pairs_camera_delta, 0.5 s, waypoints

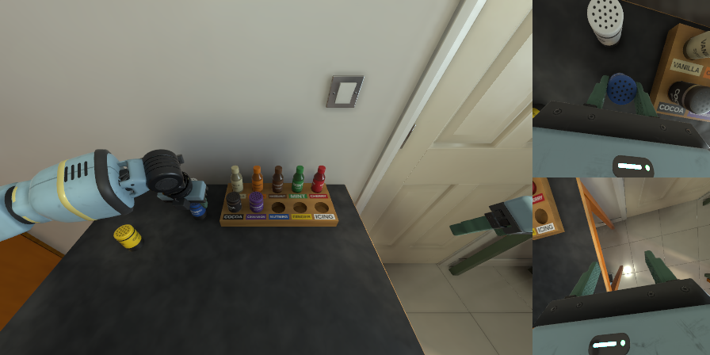R 427 103 353, -1 47 88, 100 1 1, 79. L -223 85 564, -1 47 88, 100 1 0, 43. Base. Head 0 42. Camera 1352, 0 -74 -67

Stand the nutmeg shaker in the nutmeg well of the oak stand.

R: position x=+0 y=+0 z=+0 rotation rx=+0.0 ry=+0.1 rz=+0.0 | L: position x=+15 y=-26 z=-41 rotation rx=+0.1 ry=+0.0 rz=+0.0 grip=-4 | base forward=+0 left=+0 turn_left=+0.0
